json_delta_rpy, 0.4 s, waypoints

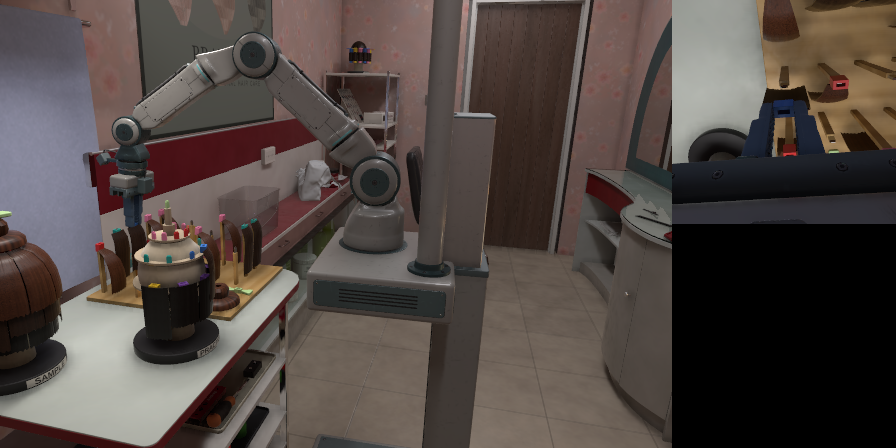R 655 70 1019, 8 0 -100, -5 -100 -1, 18. Base. Camera -76 1142 1355, 19 -94 -27, -98 -20 2

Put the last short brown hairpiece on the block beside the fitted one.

{"arm": {"position": {"x": -30.6, "y": 13.0, "z": 90.4}, "rotation": {"roll": -0.4, "pitch": 0.3, "yaw": 0.0}, "grip": 0.11}, "base": {"forward": 0.2, "left": 0.0, "turn_left": 0.0}}
